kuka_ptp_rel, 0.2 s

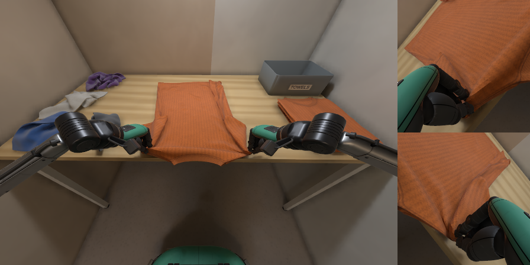R joints 43 73 -40 136 51 -65 39, 453 -193 45, 3 0 -100, 94 34 3, 0, tips 14 45 123, 23 53 127, 5 42 123, -12 47 122, -28 49 109. L joints 30 61 -24 135 46 -74 32, 457 187 46, 3 0 -100, -94 34 -3, 0, tips 18 -44 125, 22 -57 127, 4 -46 125, -12 -47 121, -28 -49 109. Torso joints 181. Base. Head 0 34. Camera 177 0 425, 69 0 -72, 0 -100 0

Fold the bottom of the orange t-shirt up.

R: PTP_REL {A1 -1.17, A2 1.13, A3 -0.22, A4 0.64, A5 -0.25, A6 1.10, A7 0.62}
R: GRIP(0.2)
L: PTP_REL {A1 -1.33, A2 0.65, A3 -0.16, A4 0.83, A5 -0.66, A6 0.27, A7 0.64}
